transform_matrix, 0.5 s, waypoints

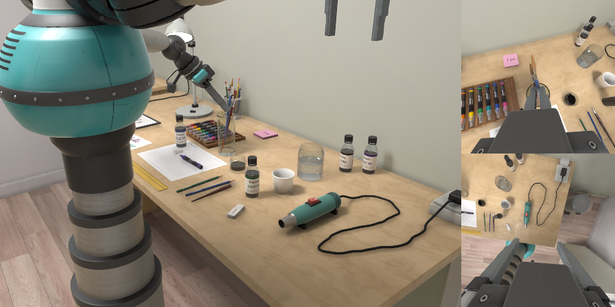R 389 -182 416, 0 0 -100, 0 -100 0, 80. L 515 319 149, 54 -30 -79, -34 -93 12, 6. Camera -209 -588 496, 58 71 -39, 77 -64 -2
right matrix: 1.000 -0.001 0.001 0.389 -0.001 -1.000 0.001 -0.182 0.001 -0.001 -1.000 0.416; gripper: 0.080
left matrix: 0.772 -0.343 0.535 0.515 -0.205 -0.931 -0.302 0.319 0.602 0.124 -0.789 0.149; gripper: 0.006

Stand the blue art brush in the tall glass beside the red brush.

right matrix: 1.000 -0.001 0.001 0.389 -0.001 -1.000 0.001 -0.182 0.001 -0.001 -1.000 0.415
left matrix: 0.770 -0.351 0.533 0.512 -0.211 -0.928 -0.306 0.316 0.602 0.124 -0.789 0.133; gripper: 0.021
